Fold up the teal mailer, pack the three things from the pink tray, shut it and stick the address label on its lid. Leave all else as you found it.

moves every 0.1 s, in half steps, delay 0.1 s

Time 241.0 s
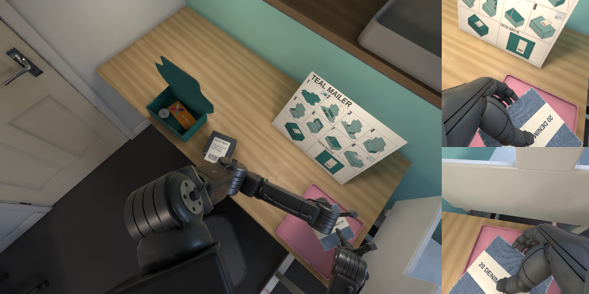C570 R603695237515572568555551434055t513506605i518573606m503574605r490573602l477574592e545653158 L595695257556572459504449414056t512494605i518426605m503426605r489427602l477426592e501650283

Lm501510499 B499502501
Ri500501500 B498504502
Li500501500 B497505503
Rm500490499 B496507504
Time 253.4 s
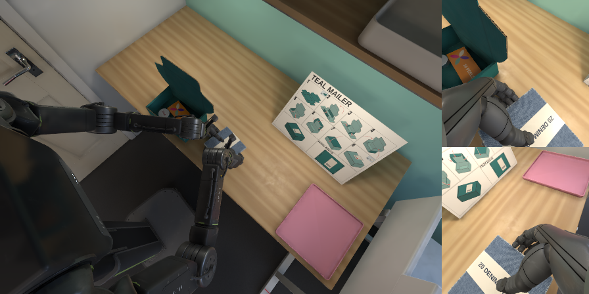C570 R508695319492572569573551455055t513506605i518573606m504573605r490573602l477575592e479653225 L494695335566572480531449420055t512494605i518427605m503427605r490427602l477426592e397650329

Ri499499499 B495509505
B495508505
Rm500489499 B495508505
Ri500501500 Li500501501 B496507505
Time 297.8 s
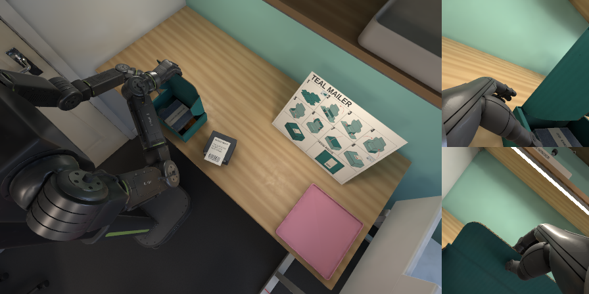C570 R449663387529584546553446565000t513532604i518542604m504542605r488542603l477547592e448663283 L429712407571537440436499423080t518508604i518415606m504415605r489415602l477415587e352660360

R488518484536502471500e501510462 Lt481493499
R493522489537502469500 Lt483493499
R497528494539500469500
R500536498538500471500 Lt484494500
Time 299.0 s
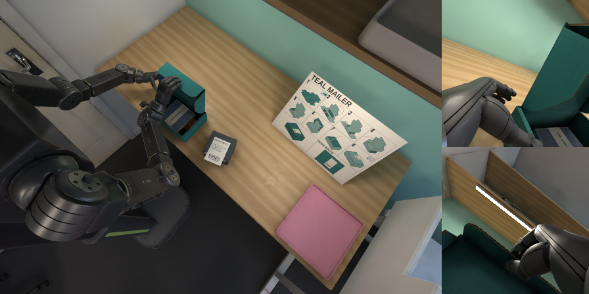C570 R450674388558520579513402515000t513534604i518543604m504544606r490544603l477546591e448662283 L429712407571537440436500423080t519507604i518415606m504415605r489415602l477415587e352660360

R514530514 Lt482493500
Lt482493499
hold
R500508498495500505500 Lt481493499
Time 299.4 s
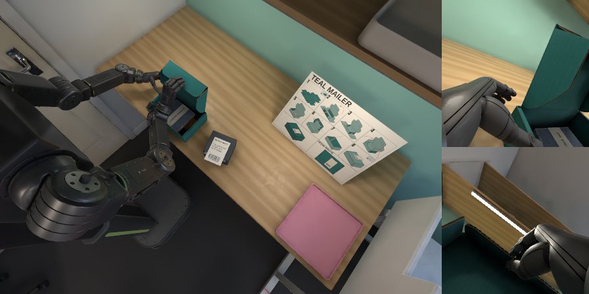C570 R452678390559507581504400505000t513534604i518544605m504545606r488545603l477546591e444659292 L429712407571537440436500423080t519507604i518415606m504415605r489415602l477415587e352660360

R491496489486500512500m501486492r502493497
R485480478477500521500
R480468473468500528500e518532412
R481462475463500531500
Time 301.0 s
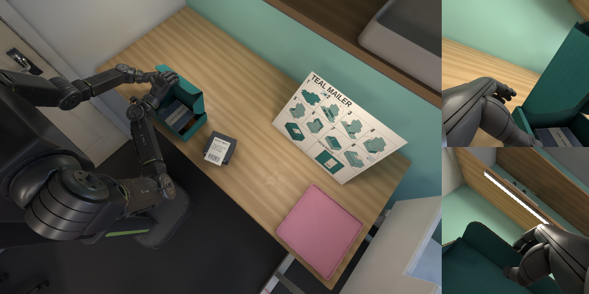C570 R447669385549550571532413539024t513521604i518559605m502558605r489555602l476558592e445666273 L429712407571537440436500423080t519508604i518415606m504415605r489415602l477415587e352660360

R468470455490490517500t500481500i500518500m501519500r500521500l500518497 Lt481492500
R476466468487488520500t500481499i500515500m500519500r500518500l501515495
R489462494484488526500t500485499i500511500m500515500r500516499l501512495 Lt482493500
R499458520480488529500i500508499 Lt482493499
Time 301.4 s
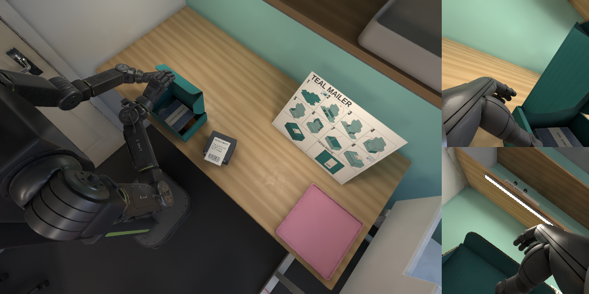C570 R442665378542558570537419545070t513499605i518581606m503581605r489579603l476581589e444667267 L429712407571537440436500423080t519507604i518415606m504415605r489415602l477415587e352660360

R508456542477488535500t500496499r500507499e513488554 Lt481493499
R511458552475488537500
R513464554474488539500
R513472552474488539500
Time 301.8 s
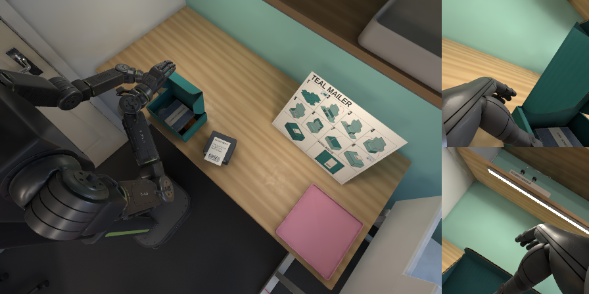C570 R442659384525572564548433557081t512489603i518588605m503589605r489589602l477586587e445666274 L429712407571537440436500423080t519508604i518415606m504415605r489415602l477415587e352660360

R513480548474490541500
R514486546474492541500
R516490547474492541500e519466569 Lt480492499
R520496547477494537500e533458567
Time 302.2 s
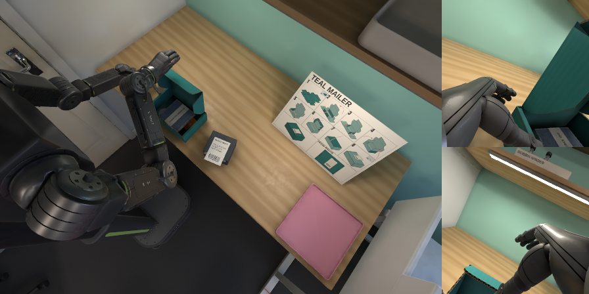C570 R444656392504584553557454568081t512489603i518588605m503589605r489590602l477586587e447662286 L429712407571537440436500423080t519508604i518415606m504415605r489415602l477415587e352660360

R525506550477496533500e544452563
R529518551480498529500e549450555
R530526547482498526500e546454545
R527528536487498518500e540462532
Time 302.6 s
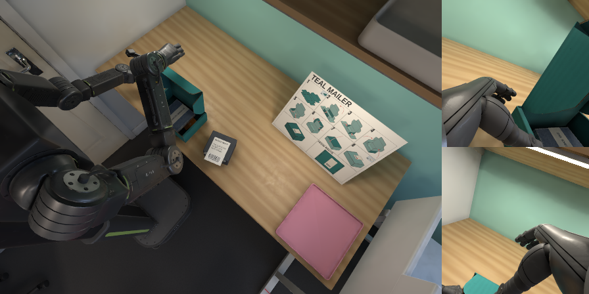C570 R446657400485590541562476575081t512489603i518588605m503589605r489590602l477586587e453655297 L429712407571537440436500423080t519508604i518415606m504415605r489415602l477415587e352660360

R519520521492500511500e528474518
hold
hold
hold
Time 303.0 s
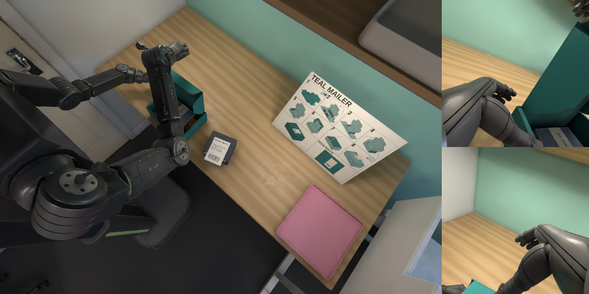C570 R449660405477591536563486576081t512489603i518588605m503589605r489590602l477586587e458650301 L429712407571537440436500423080t519508604i518415606m504415605r489415602l477415587e352660360

R495508491e509502493
R486518482e518502484
R476526470e524506475
R469530459e525508469
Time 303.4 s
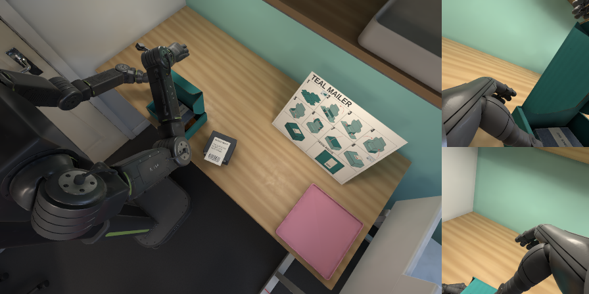C570 R448662404477590536563486576081t512489603i518588605m503589605r489590602l477586587e459650300 L429712407571537440436500423080t519508604i518415606m504415605r489415602l477415587e352660360

R461528450502498498500e515518462 Lt481492500
R455526443505498497500e502526454
R454528441507498495500e493532451
R454532441507498495500
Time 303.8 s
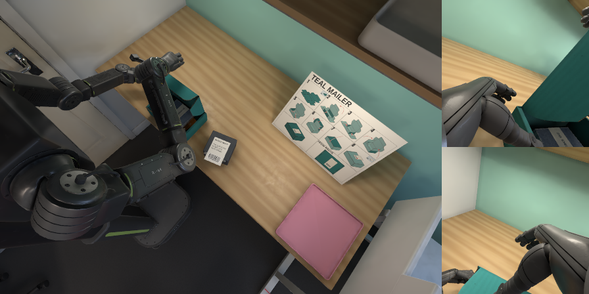C570 R443666397478590537563484576081t513489603i518588605m503589605r489590602l477586587e462652294 L429712407571537440436500423080t519508604i518415606m504415605r489415602l477415587e352660360

R455538443507500495500 Lt481493499
R457542446509500493500 Lt480493499
R459550448509500491500
R460554452511500491500
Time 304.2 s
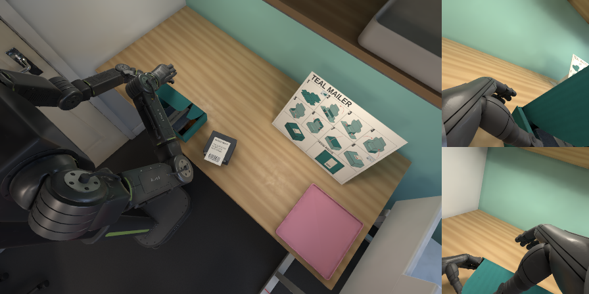C570 R435672388481589541562479575081t513490603i518588605m503589605r489590602l477586587e459658285 L429712407571537440436500423080t519508604i518415606m504415605r489415602l477415587e352660360

R464560457512500489500
R469562463512500488500e478522455
R480560473510502483500
R486556484511504479500
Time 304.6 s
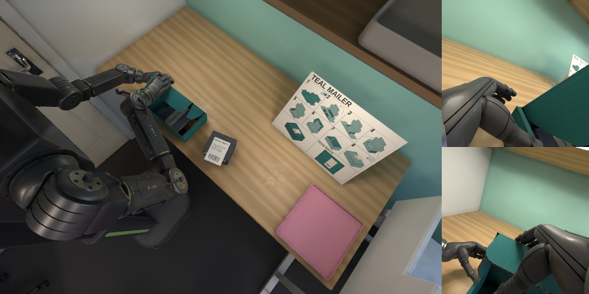C570 R429681381487587547561470573081t513490603i518588605m503589605r489590602l477587586e455663276 L429712407571537440436500423080t519508604i518415606m504415605r489415602l477415587e352660360

R491552493510504475500
R496548499510506473500l498500500
R501550504510506475500
R507552511507506479500 Lt480493499
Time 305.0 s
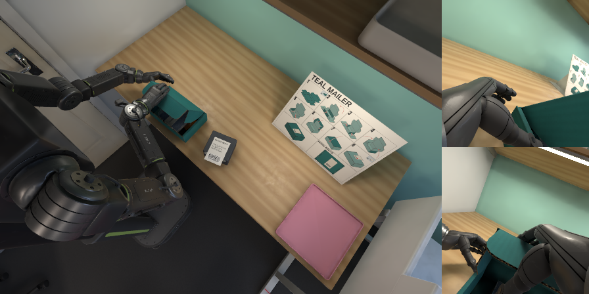C570 R427688379500585552557457570081t512488603i518588605m503589605r489590602l478589585e451665273 L429712407571537440436500423079t518507604i518415606m504415605r489415602l477415587e352660360

R508556513500506484500t501503501l497498502
R508556515495506491500t501504502l497497502
R510546516494506497500t501506502l497495503
Rt501507503l497496503
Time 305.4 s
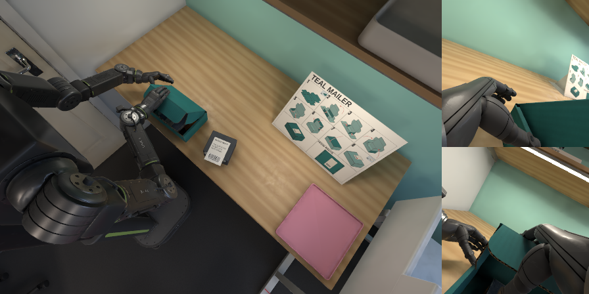C570 R428694379513583555554448567081t512485602i518590604m503589605r489590602l477592583e447666273 L428712406571537441436501423075t517503605i518415606m504415605r489415602l477415587e352660360

Rt502509503
Rt501511504l499495503
hold
Rt501510503l500494504
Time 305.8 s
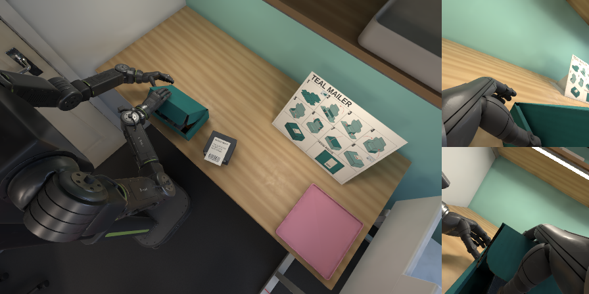C570 R428697379515583553554448566081t513486602i518588605m503589605r489590602l474591584e445666274 L429712407571537441436500423075t518503605i518415606m504415605r489415602l477415587e352660360

R507508505t501511503i500498500m500499500r500497500l501496503
R506506503499498506500t500512503i500495501m500498500r500493500l501497502 Lt480497498
R504504499497498508500t500510503l502498501
R501500494497496510500l501498501 Lt479497498
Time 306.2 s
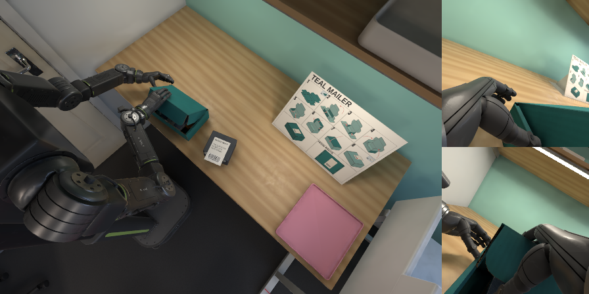C570 R428697379514584553554449567081t513489603i518584606m503589605r489587602l475589585e445666274 L429712407572537441436500423076t518503605i518415606m504415605r489415602l477415587e352660360

R501496492496496512500i500501499e517498492 Lt479496498
R501494492496494512500l499499501
R505492495496494514500
R509490495496496514500 Lt478495498
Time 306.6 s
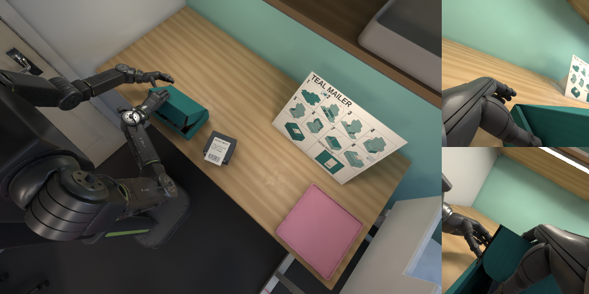C570 R427697378509585551554452569081t513490604i518583606m503588605r489584602l477587586e447666273 L429712407572537440436500423077t518504605i518415606m504415605r489415602l477415587e352660360

R511488495496496514500t500508502i500499500m500498500r500497501l498500500
R511488495496496516500m500497500
R511488495496494516500t498506501 Lt477495498
R513488496496494514500t498507501l499499501
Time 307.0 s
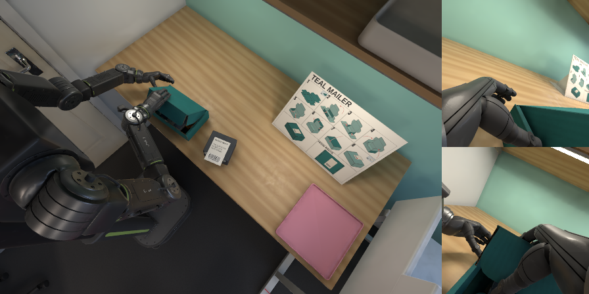C570 R427695377502587549556458572079t515493604i518582606m503586605r489583602l476587586e450665272 L429712407572537440436500423077t519504605i518415606m504415605r489415602l477415587e352660360

R511490495496496512500t498508502i500499500 Lt476495497
R511492495499498510500t497510502i500497500m500498500
Rt497511502i500496500m500497500
R506498497499500504500t497513502i499495500
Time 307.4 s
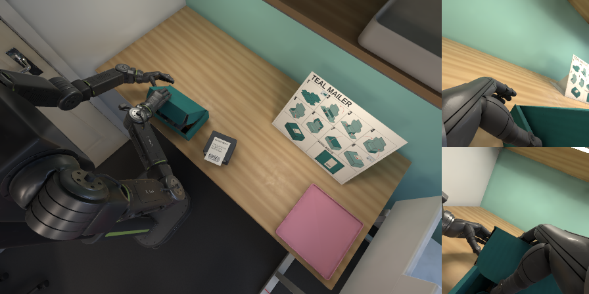C570 R428693377494588547556463574077t515494605i518581607m503584605r490583602l475586587e453665271 L429712407572537440436500423077t519505605i518415606m504415605r489415602l477415587e352660360

Rt498513502i499495500m500497500r500496501 Lt475494497
Rt498514502i499494500
Rt498515502i499493500
Rt498516502i499493500m500497500 Lt476494497
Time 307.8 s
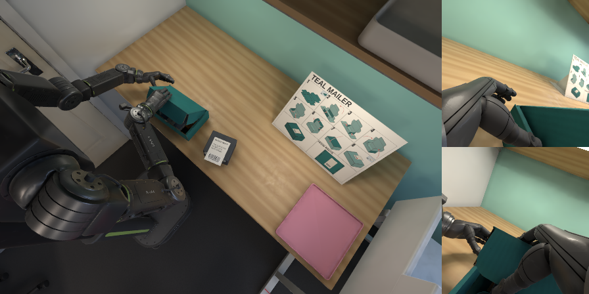C570 R428693377493588547556464575073t514496605i518581607m503583605r490583602l475586587e454664271 L429712407572536440436500423077t518505605i518415606m504415605r489415602l477415587e352660360

Rt499517502i499492501m500496501
Rt500517502r500496500l501499500 Lt478495498
Rt501518501i499491500m500496500 Lt479495498
Rt501517501i499491500m500496500r500495500l501500500
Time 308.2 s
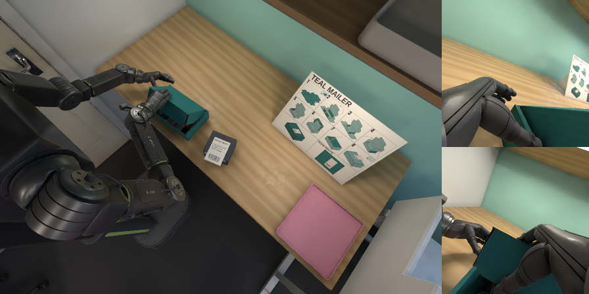C570 R428693377493588547556464575068t512500606i519579607m503581606r490582603l475586587e454664271 L429712407572537440436500423077t519505605i518415606m504415605r489415602l477415587e352660360

Rt500505500i499498499m500500499r500499500l500502499 Lt480495498
Rt500496499i499502498m500502500l500498501 Lt481496499
Rt500493499i499504498m500503500l501500500
R502504500498500502500l500499501
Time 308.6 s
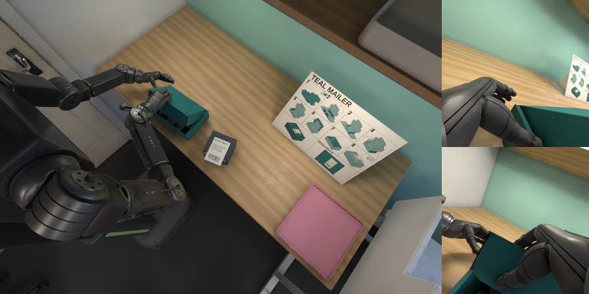C570 R429693376493588547557465575056t513508607i518573608m503579605r490578603l476585587e454664271 L429712407571537440436500423077t519505605i518415606m504415605r489415602l477415587e352660360

R504510503495500503500t499500500i500503499l500499501 Lt479496498
R503518505493500505500t499502500m500499500l500499500
R505524505491500507500m500499500 Lt479496498
R505524505489500509500l500499501 Lt478495498
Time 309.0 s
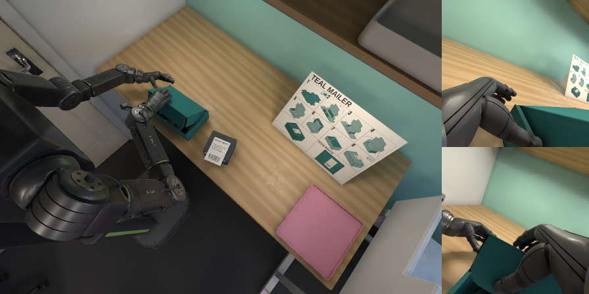C570 R429694377491589545557467575064t514502606i517576606m503581606r490578603l477582589e454664271 L429712407571537441436500423077t519504605i518415606m504415605r489415602l477415587e352660360

R507522505491500509500t499503500l499499501
R506516503493500505500
Ri500499500 Lt478495498
R502506500l500499500
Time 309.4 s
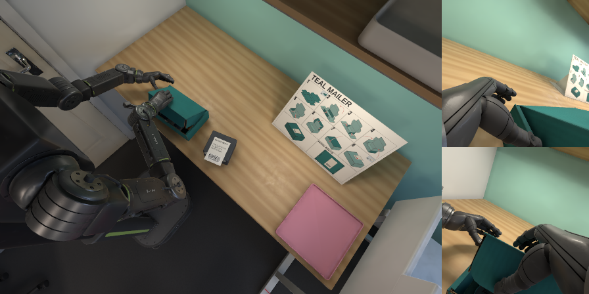C570 R429698377487591540558474577065t514501606i517576606m503580606r490579603l477580590e454664273 L429712407571537441436500423077t519504605i518415606m504415605r489415602l477415587e352660360

R502504500l500499500 Lt477495498
Rl500499501
Rt499505500l500499500
R502504500502500498500m500499500 Lt477495497
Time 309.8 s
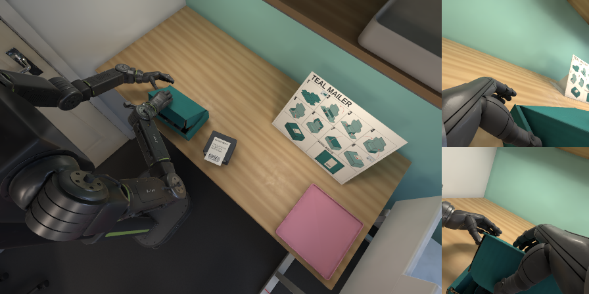C570 R429698377487591540558475577065t514501605i517576606m503580606r490579602l477577591e454664273 L429712407571537440436500423076t519504605i518415606m504415605r489415602l477415587e352660360

R500510498509500493500
R499516496516500488500 Lt476495497
R497524494520500485500i500499500m500499500
R497526494520500485500t499505501e482508481
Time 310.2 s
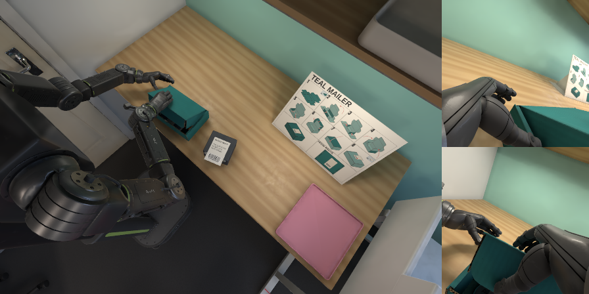C570 R429699377490590543558470576064t514502605i517576606m503579606r490579602l477576591e453664272 L429712407571537440436500423077t518504604i518415606m504415605r489415602l477415587e352660360

R499528496m500499500l500499501
R500524498509500495500t499505500i500499500
R500520500
R500516500 Lt477495497
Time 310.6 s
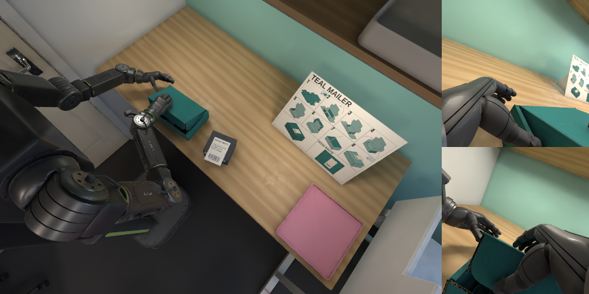C570 R429703377496586551555460573062t514502606i517575606m503578606r490579603l477576591e450665270 L429712407572537440436500423076t518504605i518415606m504415605r489415602l477415587e352660360

Rt499506500m500499500
Rr499500500
Lt478495498
Rt499505500 Lt479496498
